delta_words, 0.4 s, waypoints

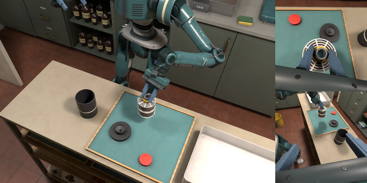R -297 657 1085, 57 54 -62, -59 -25 -76, 110. L 47 890 702, -41 79 -46, -74 1 67, 34. Base. Camera 1932, 0 77 64, 100 -1 0

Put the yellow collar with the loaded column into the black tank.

R right 0 tipaway 0 L left 159 up 38 away 31 cw 21 tipleft 1 close 10 B500500500
